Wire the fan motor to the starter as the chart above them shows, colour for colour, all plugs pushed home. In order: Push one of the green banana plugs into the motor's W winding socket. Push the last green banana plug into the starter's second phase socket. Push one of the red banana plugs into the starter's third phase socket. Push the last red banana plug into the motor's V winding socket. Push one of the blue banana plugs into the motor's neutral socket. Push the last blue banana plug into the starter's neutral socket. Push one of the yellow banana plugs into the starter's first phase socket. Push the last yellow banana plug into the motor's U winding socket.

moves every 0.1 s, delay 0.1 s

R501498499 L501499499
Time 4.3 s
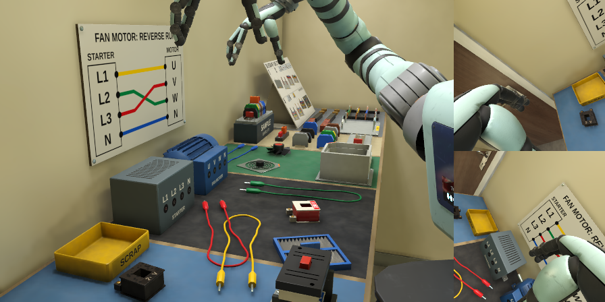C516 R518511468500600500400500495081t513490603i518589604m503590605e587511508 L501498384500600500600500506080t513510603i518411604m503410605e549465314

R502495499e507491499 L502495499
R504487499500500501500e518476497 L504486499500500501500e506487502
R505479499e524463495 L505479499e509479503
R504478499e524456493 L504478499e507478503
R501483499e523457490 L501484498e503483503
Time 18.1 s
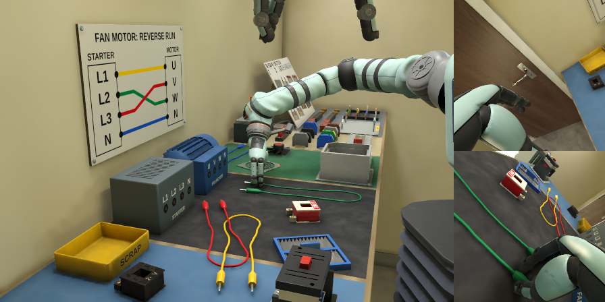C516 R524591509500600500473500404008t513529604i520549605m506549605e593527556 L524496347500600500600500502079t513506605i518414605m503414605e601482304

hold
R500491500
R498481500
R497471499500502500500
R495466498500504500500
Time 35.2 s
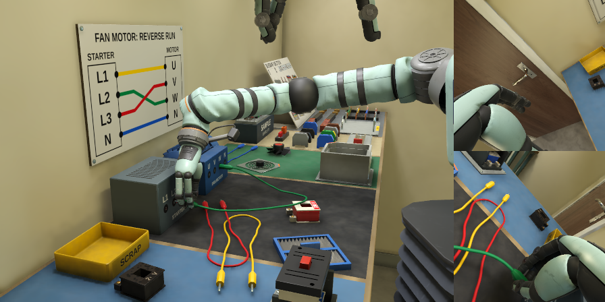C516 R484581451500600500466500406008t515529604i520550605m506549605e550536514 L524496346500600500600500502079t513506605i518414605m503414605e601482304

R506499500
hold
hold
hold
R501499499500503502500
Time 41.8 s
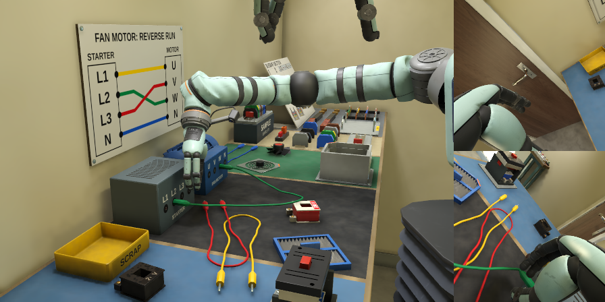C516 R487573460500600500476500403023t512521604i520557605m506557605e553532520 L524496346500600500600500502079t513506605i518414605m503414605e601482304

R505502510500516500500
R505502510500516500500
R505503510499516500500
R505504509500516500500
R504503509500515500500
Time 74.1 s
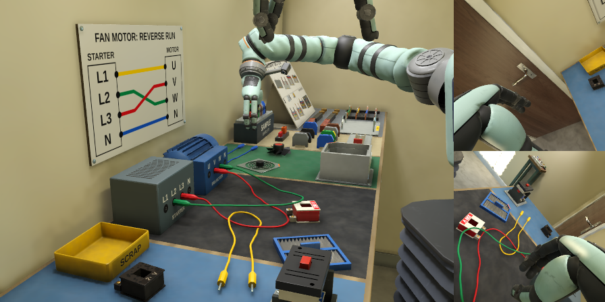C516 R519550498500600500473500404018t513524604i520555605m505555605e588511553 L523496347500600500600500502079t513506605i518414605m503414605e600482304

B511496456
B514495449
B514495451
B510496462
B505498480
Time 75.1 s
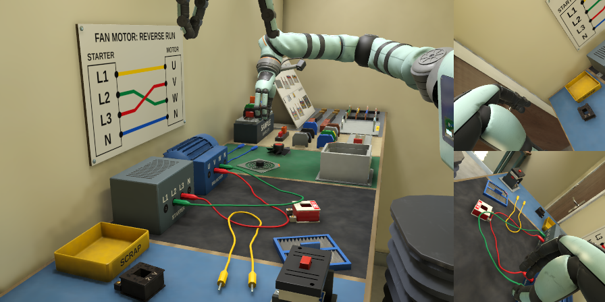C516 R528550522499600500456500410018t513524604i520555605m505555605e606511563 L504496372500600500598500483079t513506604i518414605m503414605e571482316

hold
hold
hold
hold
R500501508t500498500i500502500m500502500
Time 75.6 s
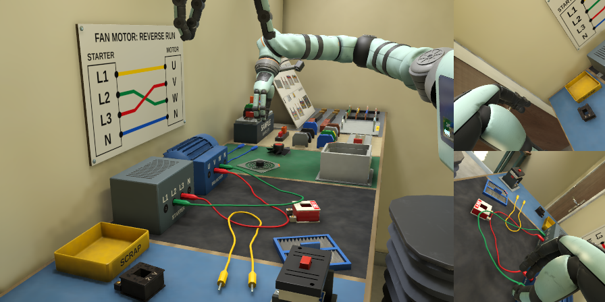C516 R527550522500600500456500410018t513524604i520555605m505555605e605511563 L504496373500600500598500483079t513506604i518414605m503414605e571482316

R497504519500501500500
R495506531500504500500i500501500
R495508539500509500500
R495510543500519500500
R495510544501527500500
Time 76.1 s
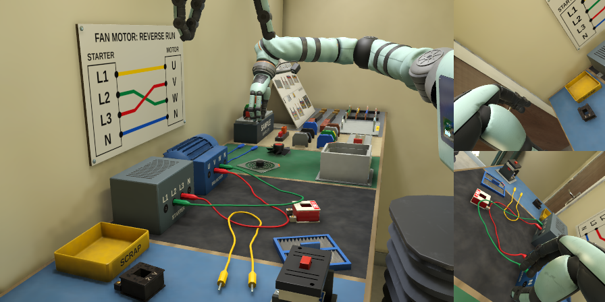C516 R525553535500600499450499414022t513522604i520557605m505557605e607512564 L503496373500600500598500483079t513506604i518414605m503414605e571482316

R495509543501530500500
R495509541501531500500
R494509541501532501500
R494509541501532501500
R494509541501531500500
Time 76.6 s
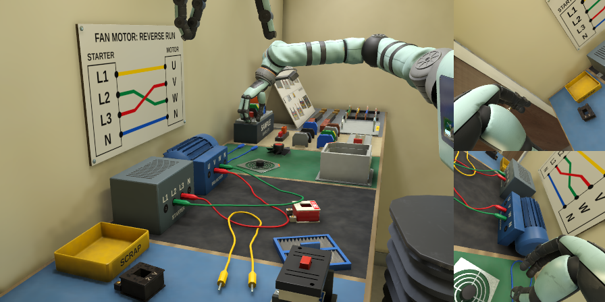C516 R522559559500600499411500454022t513522604i520556605m505557605e614511565 L504496373500600500598500483079t513506604i518414605m503414605e571482316

R494508541501531500500
R494509541501532501500
R494510541501532501500
R494512540501531500500e487505499
R494515539501530500500e482508498
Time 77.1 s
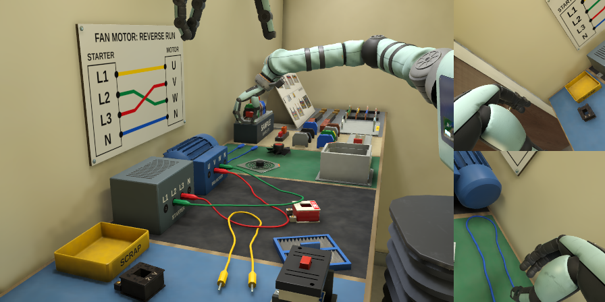C516 R519566582500600500401500512022t513522604i520556605m505557605e613512565 L504496373500600500598500483079t513506604i518414605m503414605e571482316

R494519537501527501500e481511497
R494521534501522501500
R496518526501512500500
R498515517501504500500
R499508508
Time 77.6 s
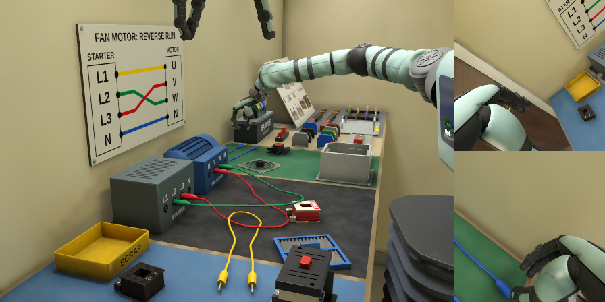C516 R516577602500600499414501552022t513522604i520556605m505557605e604518563 L503496373500600500598500483079t513506604i518414605m503414605e571482316

hold
R501498499
hold
hold
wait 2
R500497498
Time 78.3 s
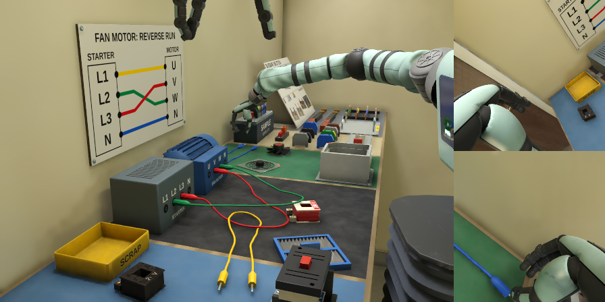C516 R516579604500600500415500552022t513522604i520556605m505557605e602520563 L504496373500600500598500483079t513506604i518414605m503414605e571482316

hold
hold
hold
R500505498500501500500
R499513496
R499519496
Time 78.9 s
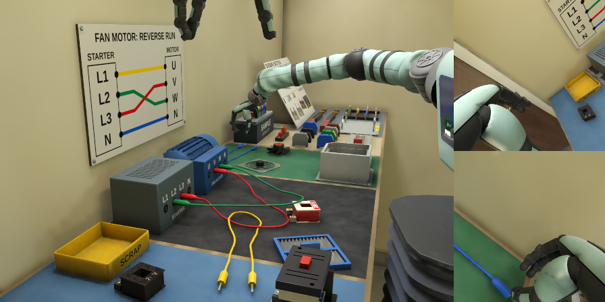C516 R515580604500600500415500553022t513522604i520556605m505557605e601520563 L504496373500600500598500483079t513506604i518414605m503414605e571482316

R499521497
R499518498
R500514498
R501507499
hold
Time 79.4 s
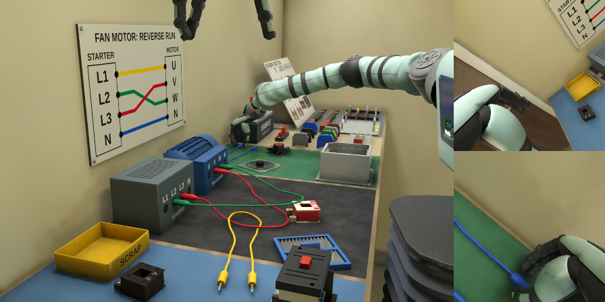C516 R514591603500600500415500553022t513522604i520556605m505557605e599526562 L504496373500600500598500483079t513506604i518414605m503414605e571482316

hold
R501499499t500502500i500498500m500498500
Rt500505500i500496500m500495500
hold
Ri500496500m500495500
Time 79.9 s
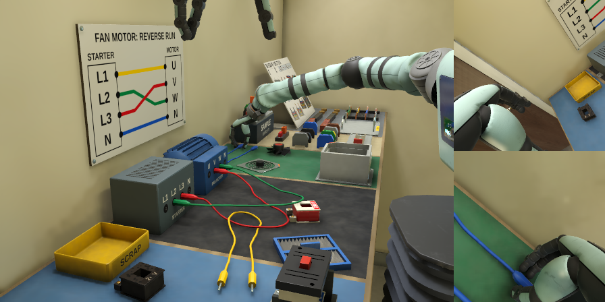C516 R515591603500600500415500553018t513523605i520554605m505554605e599526562 L504496373500600500598500483079t513506604i518414605m503414605e571482316

Rt500505500i500496500m500495500
Rt500505500i500496500m500495500
Rt500506500i500496500m500495500
Rt500508499i500496500m500495500
Rt500503499i500495500m500500499
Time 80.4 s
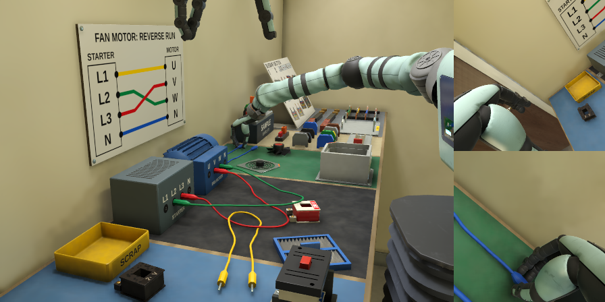C516 R515591603500600500415500553010t513526606i520549605m505548606e599526562 L504496373500600500598500483079t513506604i518414605m503414605e571482316

Rt500509497i499498499m500497498
Rt501514496i499497498m499495497
Rt502518494i499495497m499493497
hold
Ri499494498
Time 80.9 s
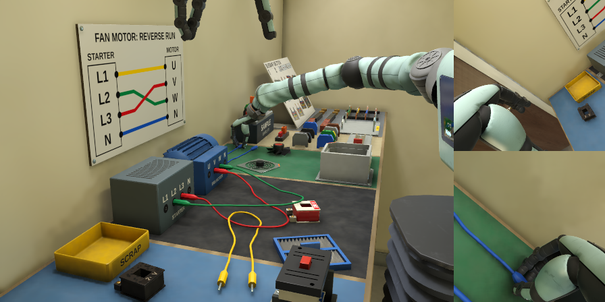C516 R515591603500600500415500553008t513527605i520548605m505547605e599526562 L504496373500600500598500483079t513506604i518414605m503414605e571482316

Rt501516495m500493497
hold
hold
R501490499
R501479498
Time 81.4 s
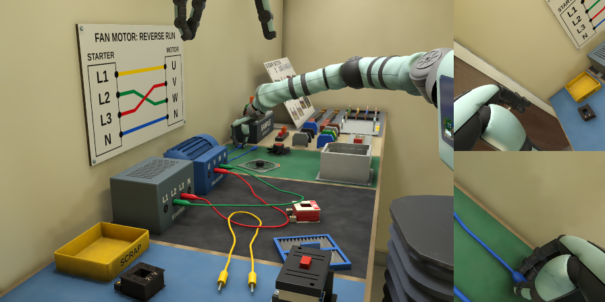C516 R515591603500600500415500553007t513528605i520548605m506547605e599526562 L504496373500600500598500483079t513506604i518414605m503414605e571482316

R501466497500498501500
R501455496500495500500
R502446496500490500500
R501440495500483500500
R501439492500478500500
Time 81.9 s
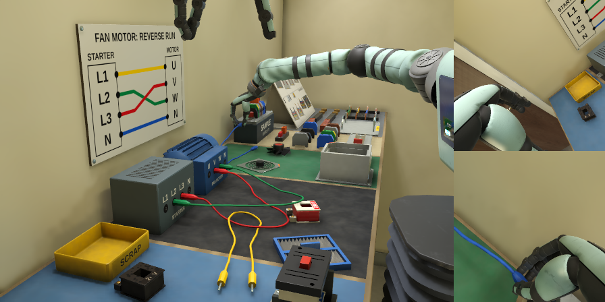C516 R515568601500600500410500543007t513528605i520548605m506548605e603518563 L504496373500600500598500483079t513506604i518414605m503414605e571482316

R502443486500476500500
R504454471500475500500
R505467456499475500500e509486501 Le499500501
R506482446499475500500
R507495441499475500500
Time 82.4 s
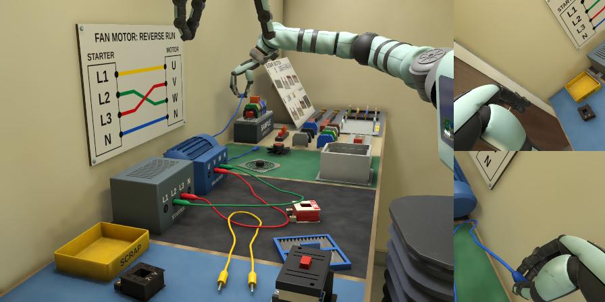C516 R516544583500600501400500493007t513528605i520548605m506548605e608508564 L504496373500600500598500483079t513506604i518414605m503414605e571482316

R507501439499474500500
R507502439499474499500
R507502439499475499500
R507502439499475499500
R507502439499475500500
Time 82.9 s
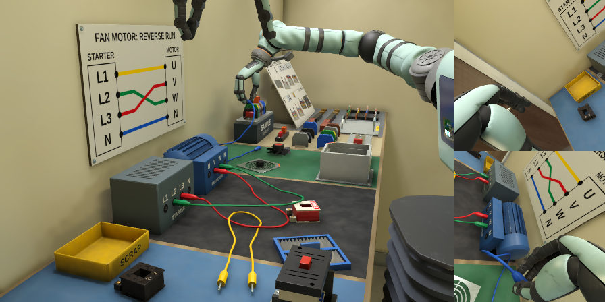C516 R519545550500600501415500447007t513528605i520548605m506548605e610508564 L504496373500600500598500483079t513506604i518414605m503414605e571482317

R506504439499475500500
R505513442499475499500e480511497
R502525449499475499500e475516495
R498540463499476499500
R496550477499478500500t502515495i498493497m499492496
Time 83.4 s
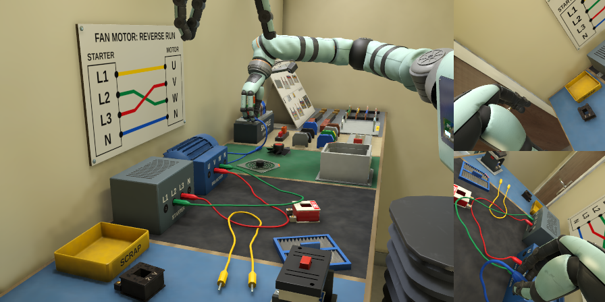C516 R520553524500600501445501417007t513528605i520548605m506548605e602513563 L504496373500600500598500483079t513506604i518414605m503414605e571482317

R496552487499484500500
R496547492500490500500
R497536495
R498524496
R499512497
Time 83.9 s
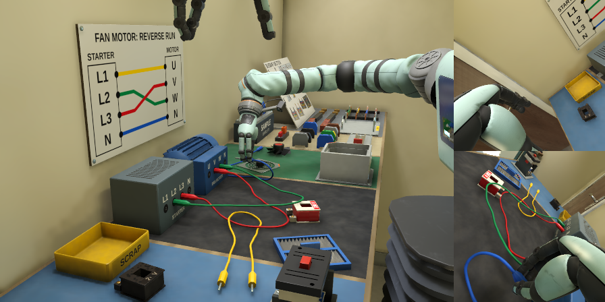C516 R517578518500600500464500407007t513528605i520548605m505547605e593528559 L503496373500600500598500483079t513506604i518414605m503414605e571482316

hold
hold
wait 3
R502498501
hold
hold
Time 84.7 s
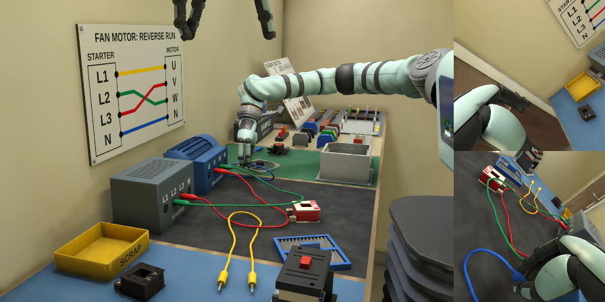C516 R517581518500600500464500407007t513528605i520548605m505547605e593530559 L504496373500600500598500483079t513506604i518414605m503414605e571482316

hold
R498499500500494501500t500515495
R494499500500490501500
R492499501500493501500
R492499502
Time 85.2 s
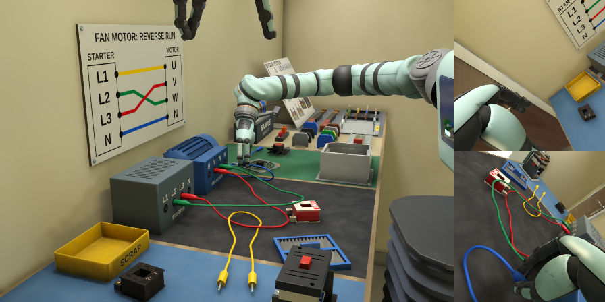C516 R514581518499600500473500404007t513528605i520548605m505547605e589532557 L504496373500600500598500483079t513506604i518414605m503414605e571482316

R493498503
R494498503
R495498502
R497499501
R498499501
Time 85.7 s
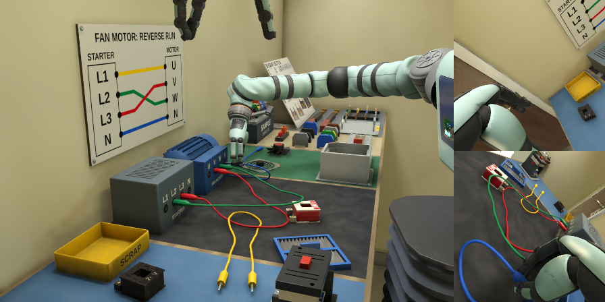C516 R511581519499600500473500404007t513528605i520548605m505547605e586532555 L504496373500600500598500483079t513506604i518414605m503414605e571482316

R498499501
R498498501
R499498500
hold
R500499500
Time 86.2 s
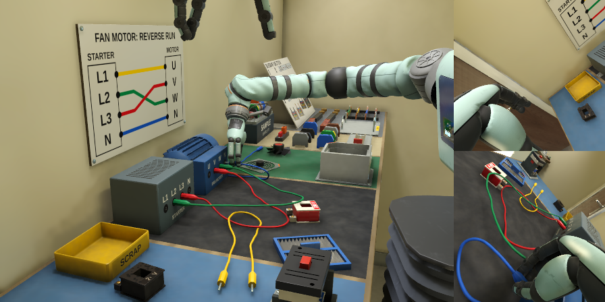C516 R510581520499600500473500404007t513528605i520548605m505547605e585533555 L504496373500600500598500483079t513506604i518414605m503414605e571482316

hold
hold
R499498501t501519493i498490496m500491495
R498498501t503531485i497484493m499485492
R497498501t505541475i496479489m498480487
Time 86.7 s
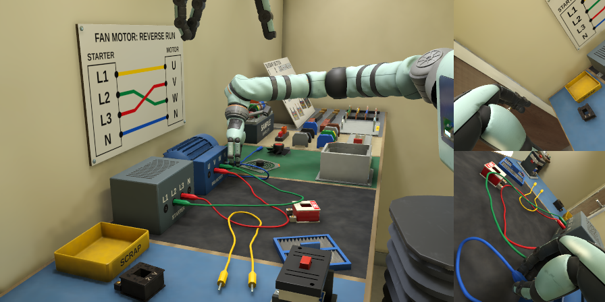C516 R509581520499600500473500404007t513528605i520548605m506547605e585533555 L504496373500600500598500483079t513506604i518414605m503414605e571482316

R496498501t505541474i496479489
R496499502500497500500
R496499502500494500500m498480487
R497498501500494500500t504540475i496478489
R497498501500495500500t502532483i497483492m498484491
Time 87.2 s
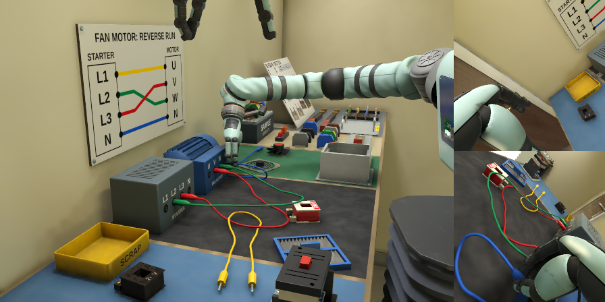C516 R507581521499600500479500402006t515530604i520549605m505547605e581533552 L504496373500600500598500483079t513506604i518414605m503414605e571482317

R499499501t500512496i499494497m500494497
R501499500t499499500i500500499m500501500
R502499500t499499500i500501500m499501500
R504498499501499500500t499499500i500501500m499502500
R506499498500495500500t499498500i500502500m500502500
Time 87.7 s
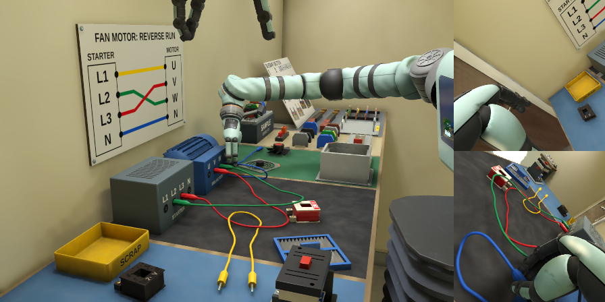C516 R507581521499600500482500402011t515527605i520551605m506549605e581533552 L503496373500600500598500483079t513506604i518414605m503414605e571482316

R508500498500491500500t499497500i500503500m500504500
R510500498500489500500t500497499
R511499497500488500500t498505499i500498500m500497500e497498498
R507499498500489500500t498506500i500496500m500495500
R503499499500490499500i500496500m500495500
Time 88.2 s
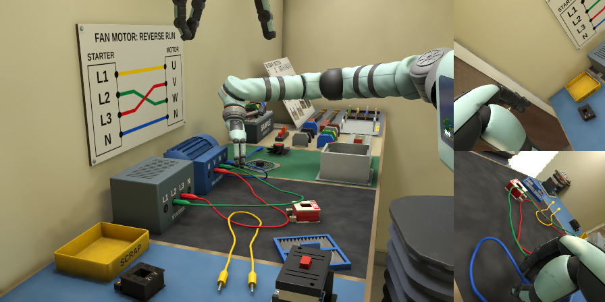C516 R511581520499600500502500400010t513528604i520551605m506549605e580533552 L504496373500600500598500483079t513506604i518414605m503414605e571482316

R502499499500494499500t499504500i500496500m500495500
R501499500500498500500t500499500i500495500m500495500
Ri500495500m500499500
R500499501t500500499i500494499
R499499501i500493499
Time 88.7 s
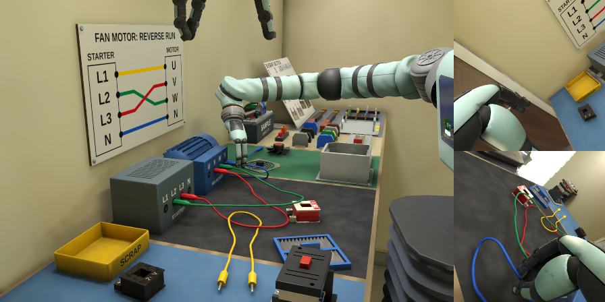C516 R512581520500600500508500400007t513528605i521547606m506546606e579533550 L504496373500600500598500483079t513506604i518414605m503414605e571482316

R498499501
R496499502t501517494i497491496m499491495
R496499503t503532485i494484492m498484491
R495498504t504540474i493478487m497478485
R494498503t504537476m497478486
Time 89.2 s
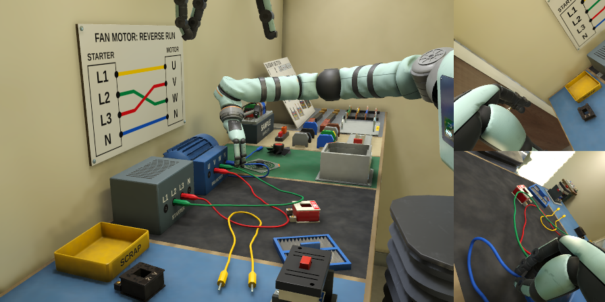C516 R511581520500600500508500400000t516533603i523544605m506546606e577533549 L504496373500600500598500483079t513506604i518414605m503414605e571482316

R494499503i492480489m497477485
R495499503t504535476
R495499502i494478488m497476484
R493499503t504535476m497475484
hold
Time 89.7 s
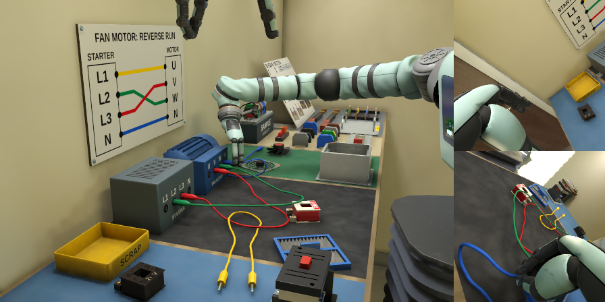C516 R509581521500600500508500400000t516535603i521545605m506548607e576533548 L504496372500600500598500483079t513506604i518414605m503414605e571482317

hold
hold
hold
hold
hold
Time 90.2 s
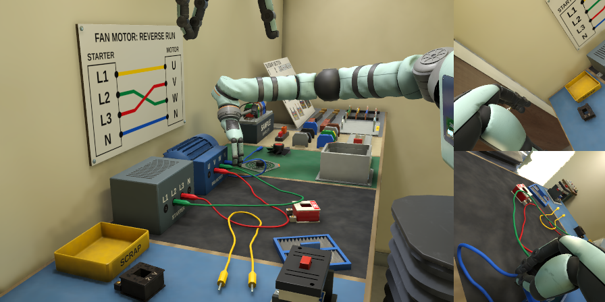C516 R509581521500600500508500400000t516536603i521546606m506548607e575533547 L504496372500600500598500483079t513506604i518414605m503414605e571482317

hold
hold
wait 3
Ri492476488m497475485
R497499500t502530481i493479490m497476486
R500499499t499513493i496491495m498489492
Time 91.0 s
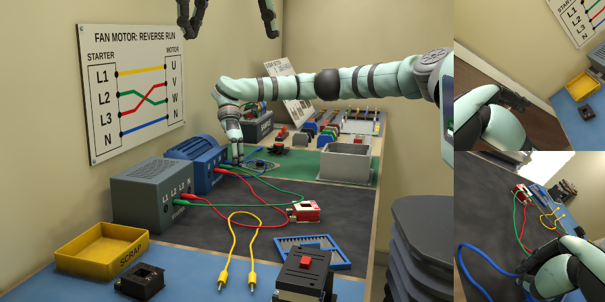C516 R509581521500600500508500400000t516536603i522546606m506548607e575533548 L504496372500600500598500483079t513506604i518414605m503414605e571482317

R502500499t497494500i498505499m499503497
R503498498t497496502i499502499m500499498
R503489500t496490502i499506499m501504499
R503480504500501500500t496486502i499509500m501509500
R505471514500505500500t498488500
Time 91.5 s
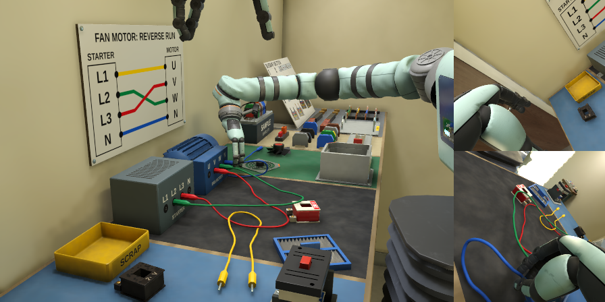C516 R510580521500600500508500400007t514530604i520550605m505550605e577533549 L503496373500600500598500483079t513506604i518414605m503414605e571482317

R506466523500511500500t500495500i500504500m500505500
R508473529500520500500t501500500m500501500
R508484533500528500500t501502500m500499500
R508493534500531500500
R508497533500531500500e531489515
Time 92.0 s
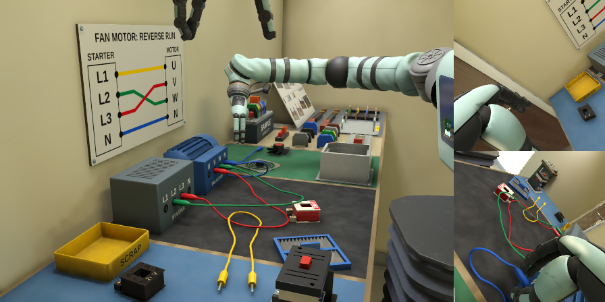C516 R513567536500600500472500404023t513521605i520557605m506557605e591524559 L504496373500600500598500483079t513506604i518414605m503414605e571482316

R508499533500531500500e530488513
R508500533500531500500e528489510
R508500533500531500500
R508499533500531501500
R508501533500531501500
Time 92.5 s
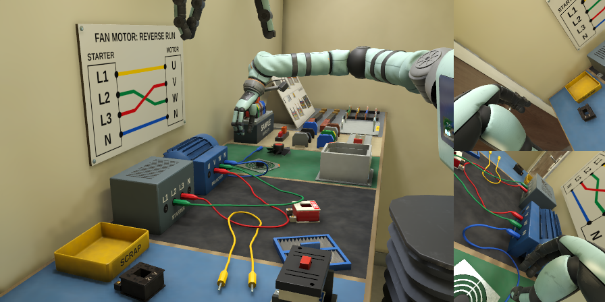C516 R517567552500600500427500432023t513522605i520557605m506557605e605518564 L504496373500600500598500483079t513506604i518414605m503414605e571482316

R508500533500531500500
R508500533500531500500
R507499532501531500500
R508500532501531500500
R508502533501531500500
